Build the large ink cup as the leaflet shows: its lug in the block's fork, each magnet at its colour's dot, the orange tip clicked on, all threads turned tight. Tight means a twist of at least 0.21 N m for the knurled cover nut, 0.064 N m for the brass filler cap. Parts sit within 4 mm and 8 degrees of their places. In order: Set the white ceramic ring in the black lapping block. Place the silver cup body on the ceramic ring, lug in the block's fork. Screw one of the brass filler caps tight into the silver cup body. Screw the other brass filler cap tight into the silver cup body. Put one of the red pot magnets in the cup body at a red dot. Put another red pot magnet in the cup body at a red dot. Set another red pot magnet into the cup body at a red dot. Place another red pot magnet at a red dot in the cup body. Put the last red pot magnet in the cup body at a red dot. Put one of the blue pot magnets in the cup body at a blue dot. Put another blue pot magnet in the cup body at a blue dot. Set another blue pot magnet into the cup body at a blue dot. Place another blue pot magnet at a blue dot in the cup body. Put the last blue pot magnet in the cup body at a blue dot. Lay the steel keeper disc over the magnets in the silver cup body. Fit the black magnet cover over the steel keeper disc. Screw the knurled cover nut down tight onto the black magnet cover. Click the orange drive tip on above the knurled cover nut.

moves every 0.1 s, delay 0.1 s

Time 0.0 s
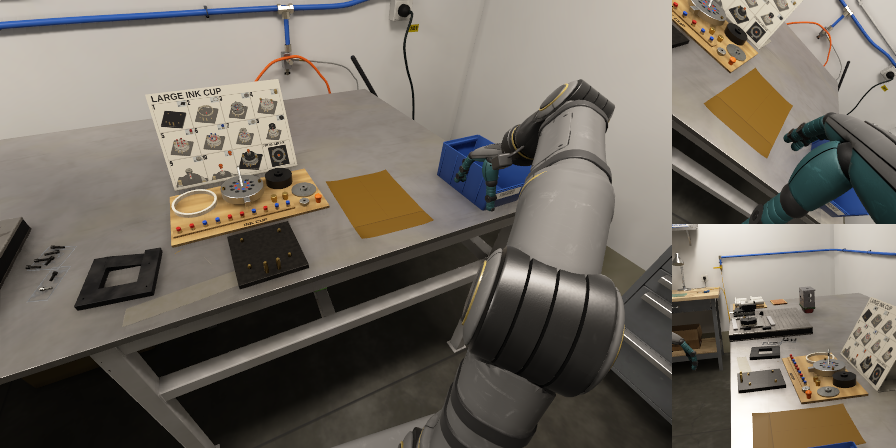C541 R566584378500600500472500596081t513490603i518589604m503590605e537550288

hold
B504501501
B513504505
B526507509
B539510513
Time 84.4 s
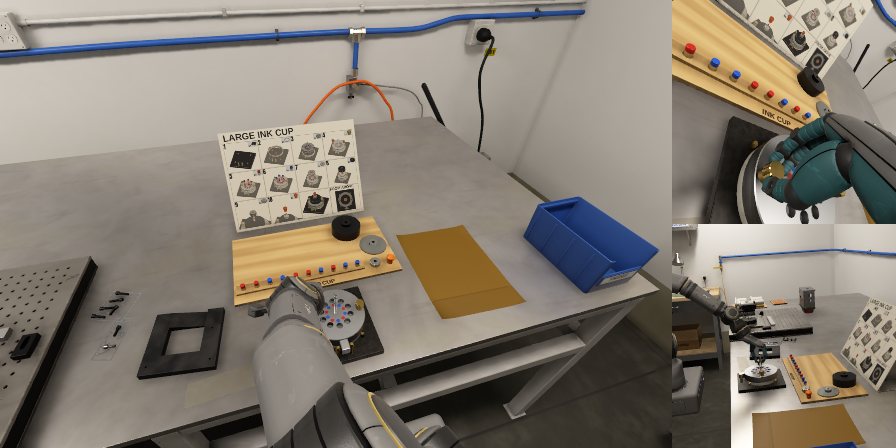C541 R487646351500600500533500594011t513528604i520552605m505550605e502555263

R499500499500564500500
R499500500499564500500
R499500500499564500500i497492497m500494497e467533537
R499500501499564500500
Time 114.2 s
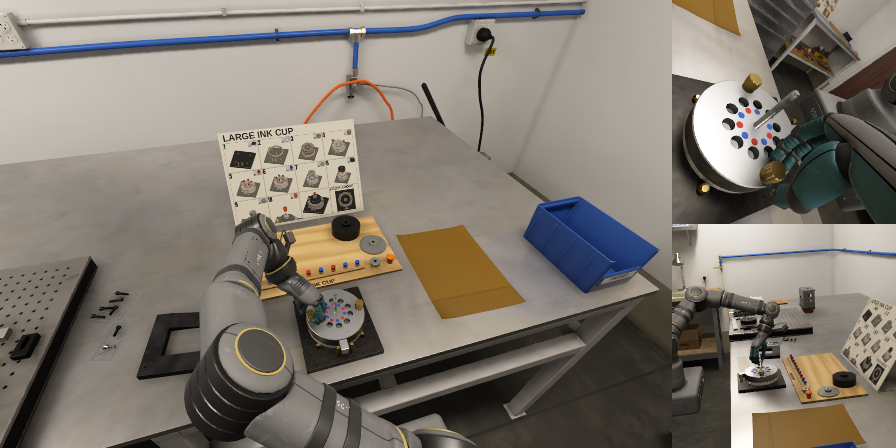C541 R485646352500600500583500444021t508523604i521557605m505558605e476582289

R501499501
R501494501
R501488502500499500500t501501500i500498500m500498500
R500482511500493500500t501505499
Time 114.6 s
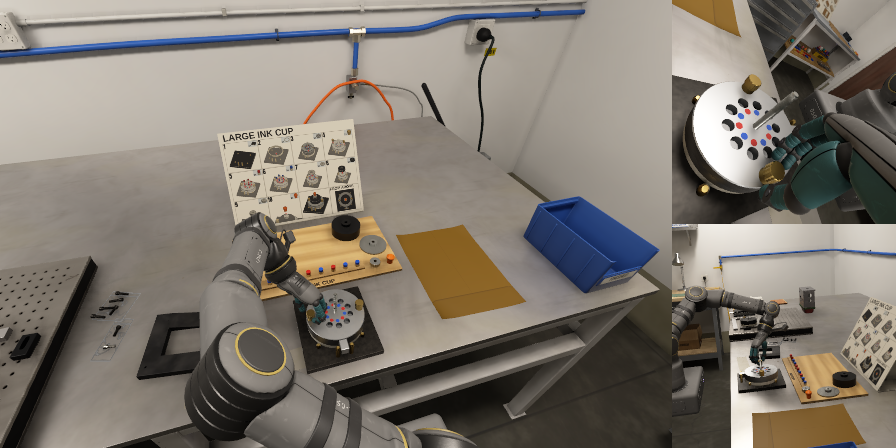C541 R485645352500600500583500444026t512520605i520559605m505559605e476581289

R499481523500484500500t501501500
R497490540500473500500e504503517
R496504552500465500500
R495513560500459500500
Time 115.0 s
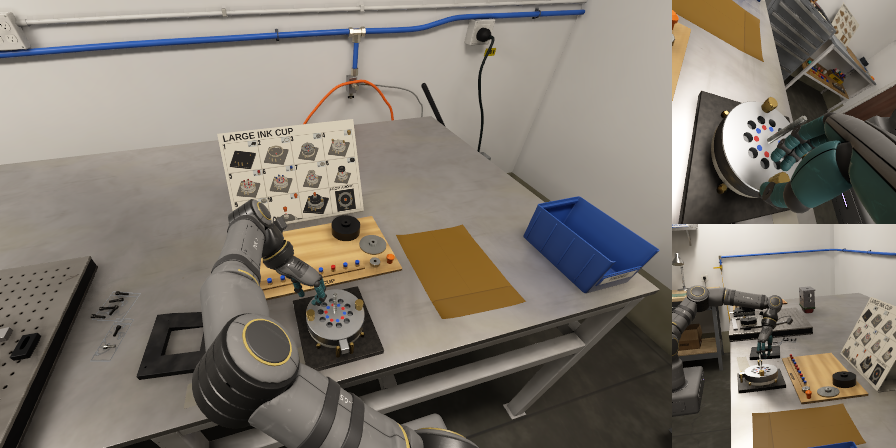C541 R484640361500600500593500463022t513522604i520557605m505557605e477581292

R495517562500458500500
R495516557500461500500
R495516548500467501500
R497515532501478501500
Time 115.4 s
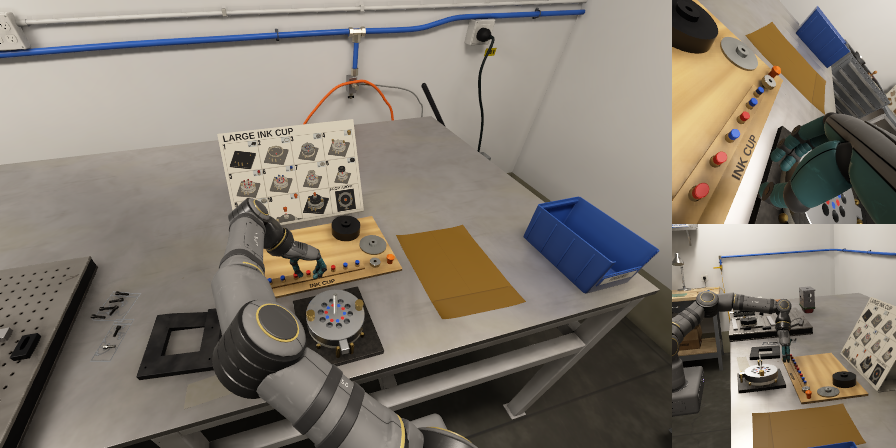C541 R482646381501600499599499510022t513522605i520557605m505557605e478587301

R499515517501488501500
R500510506
hold
hold
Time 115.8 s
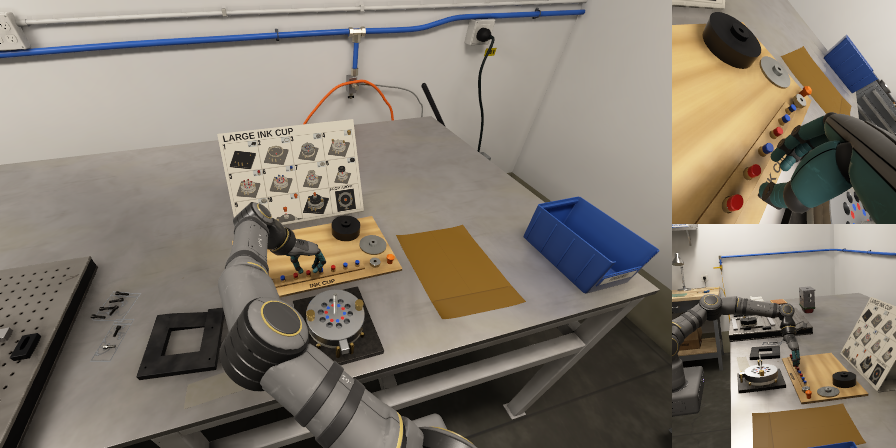C541 R481651387500600499597500525022t513522605i520557605m505557605e478590304

R501500500
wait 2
R501502502
R500505505
R500509507
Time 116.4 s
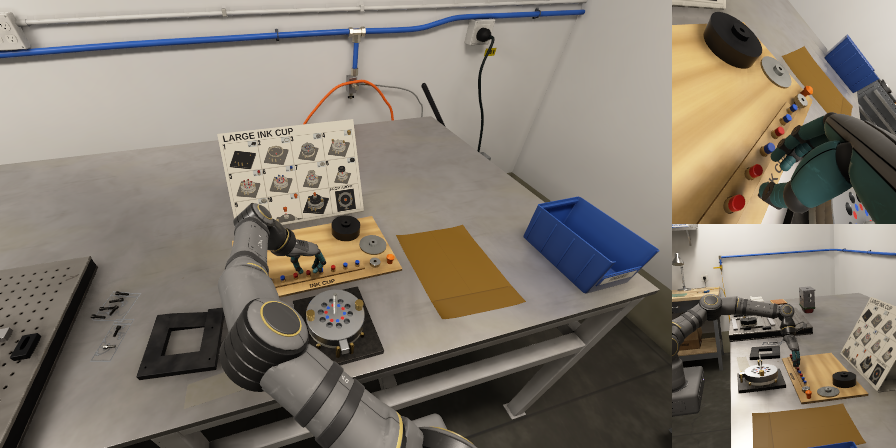C541 R481651388500600500597500525022t513522605i520557605m505557605e478591304

R500511508t500502500i500498500m500497500
R500511506t500505500i500496500m500495500
R501509504i500496500m500495500
R501506502t500505500i500495500m500495500
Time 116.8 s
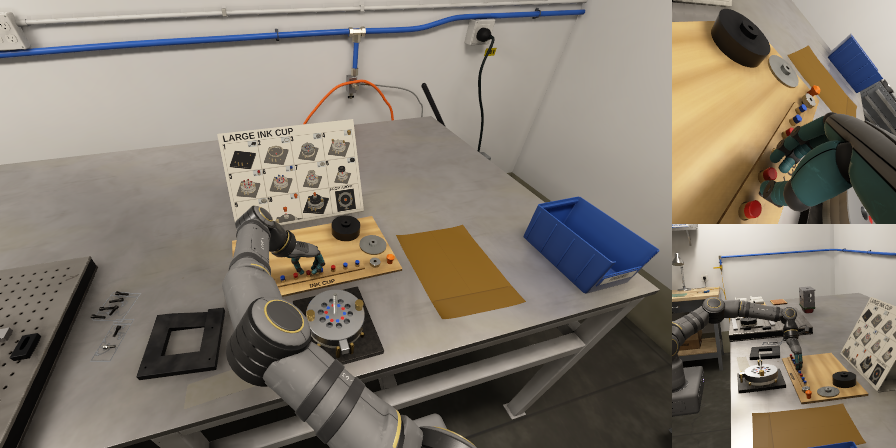C541 R481655390500600500597500525017t513525605i520554605m505554605e478594307

Rt500505500i500495500m500495500
Rt500504500i500495500m500495500
Rt500505500i500495500m500495500
Rt499500500i500495500m500500499
